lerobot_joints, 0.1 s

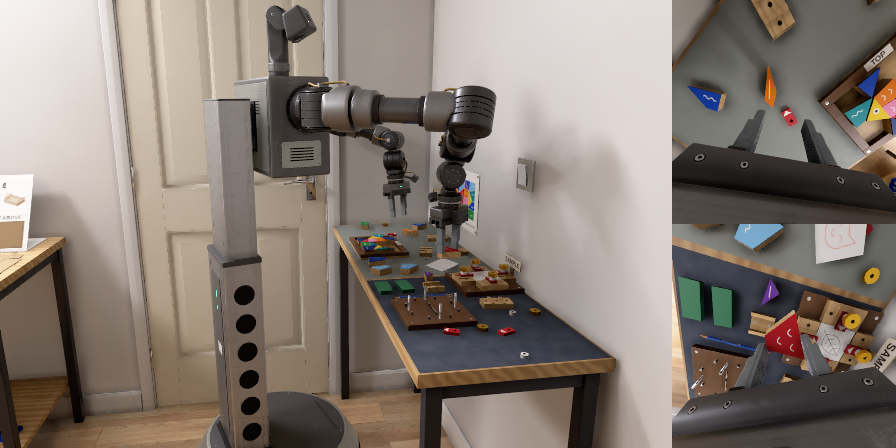R joints 91 53 -116 119 -67 -12 52, 414 -358 116, 0 0 -100, 98 19 0, 46. L joints 81 24 -101 74 -66 -1 66, 595 193 91, 3 -13 -99, -96 -27 0, 51. Torso joints 840. Base. Camera -476 -1504 527, 41 88 -23, 90 -43 -1
{"right_j1.pos": 91.0, "right_j2.pos": 53.5, "right_j3.pos": -116.5, "right_j4.pos": 118.5, "right_j5.pos": -67.1, "right_j6.pos": -11.5, "right_j7.pos": 51.9, "right_grip.pos": 42, "left_j1.pos": 80.9, "left_j2.pos": 23.8, "left_j3.pos": -101.2, "left_j4.pos": 73.9, "left_j5.pos": -66.4, "left_j6.pos": -0.6, "left_j7.pos": 65.7, "left_grip.pos": 47, "t1.pos": 840.0, "forward.pos": 0.0, "left.pos": 0.0, "turn_left.pos": 0.0}

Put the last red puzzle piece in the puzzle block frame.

{"right_j1.pos": 91.4, "right_j2.pos": 44.7, "right_j3.pos": -116.8, "right_j4.pos": 120.2, "right_j5.pos": -66.8, "right_j6.pos": -11.4, "right_j7.pos": 53.1, "right_grip.pos": 37, "left_j1.pos": 80.4, "left_j2.pos": 22.7, "left_j3.pos": -100.0, "left_j4.pos": 66.9, "left_j5.pos": -65.9, "left_j6.pos": 0.1, "left_j7.pos": 69.5, "left_grip.pos": 47, "t1.pos": 838.1, "forward.pos": 0.0, "left.pos": 0.0, "turn_left.pos": 0.0}
